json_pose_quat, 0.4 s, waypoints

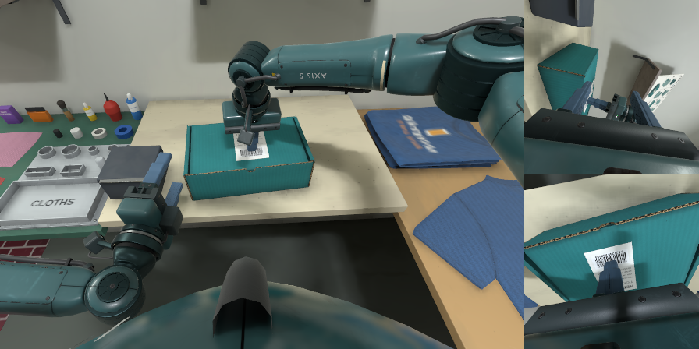R 556 -4 103, 20 2 -98, -9 100 1, 0. L 428 147 151, 99 -14 0, 0 1 100, 70. Base. Head -3 48. Camera 108 -4 497, 67 -4 -74, -5 -100 0
{"right": {"position": [0.556, -0.004, 0.103], "rotation": [0.103, -0.044, 0.994, 0.007], "gripper": 0.000}, "left": {"position": [0.428, 0.147, 0.151], "rotation": [0.536, 0.532, 0.464, 0.463], "gripper": 0.070}, "base": [0.000, 0.000, 0.000], "head": [-0.053, 0.838]}

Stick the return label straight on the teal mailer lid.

{"right": {"position": [0.550, -0.004, 0.101], "rotation": [0.102, -0.044, 0.994, 0.008], "gripper": 0.004}, "left": {"position": [0.428, 0.147, 0.150]}}
